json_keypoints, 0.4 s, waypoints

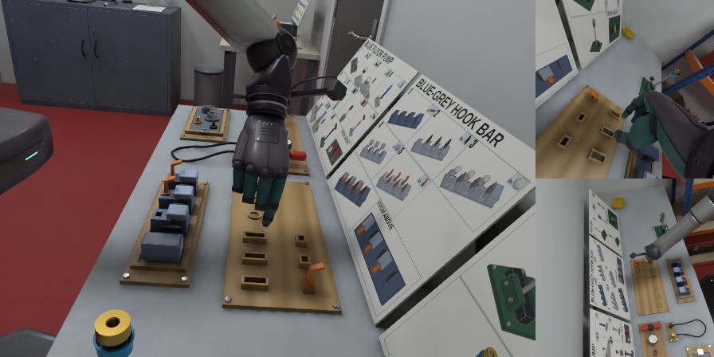R 551 85 99, -1 -1 -100, 22 -98 1, 14, tips 15 27 124, 15 67 125, 6 43 74, -10 40 66, -21 39 60. Camera 626 -427 424, -14 87 -47, 97 21 10
{"arm": {"points": [551.9, 86.0, 218.8, 546.9, 101.3, 98.7, 554.3, 68.5, 98.9], "thumb": [14.9, 26.7, 124.0], "index": [14.9, 67.2, 125.4], "middle": [6.2, 43.5, 74.0], "ring": [-9.8, 40.2, 65.7], "little": [-21.4, 38.7, 59.6]}}

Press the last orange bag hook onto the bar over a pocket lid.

{"arm": {"points": [629.8, 51.2, 200.0, 625.6, 66.1, 79.9, 632.8, 34.0, 80.2], "thumb": [15.0, 26.8, 124.0], "index": [14.8, 66.7, 125.4], "middle": [6.2, 43.6, 74.3], "ring": [-9.9, 40.3, 65.8], "little": [-21.2, 38.7, 59.7]}}
